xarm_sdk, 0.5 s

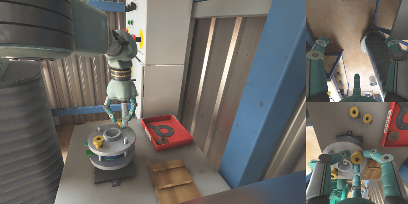R 416 -337 161, 0 0 -100, 73 -69 0, 39, tips 0 -28 146, 23 13 146, -24 14 146. L 439 221 329, 0 0 -100, 21 -98 0, 142, tips 0 82 147, 71 -41 147, -71 -41 147. Base. Camera 235 -782 462, 51 74 -43, 84 -54 5
right.set_servo_cartesian([415.7, -337.5, 161.0, -179.8, 0.1, 46.7])
right.set_gripper_position(231)
right.move_thumb(0.0, -27.5, 146.4)
right.move_index(23.3, 13.4, 146.4)
right.move_middle(-23.8, 13.7, 146.2)
left.set_servo_cartesian([438.5, 220.9, 328.9, 180.0, 0.1, 12.2])
left.set_gripper_position(850)
left.move_thumb(0.0, 82.0, 146.6)
left.move_index(71.1, -41.0, 146.5)
left.move_middle(-71.1, -41.0, 146.5)
base.move(0.0, 0.0, 0.0)

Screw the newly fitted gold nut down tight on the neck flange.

right.set_servo_cartesian([415.5, -337.7, 161.0, -179.7, 0.1, 88.0])
right.set_gripper_position(230)
right.move_thumb(0.0, -27.7, 146.4)
right.move_index(22.9, 13.0, 146.3)
right.move_middle(-23.2, 13.1, 146.1)
left.set_servo_cartesian([438.5, 220.5, 329.1, 179.9, 0.1, 12.1])
base.move(-0.1, 0.0, 0.0)
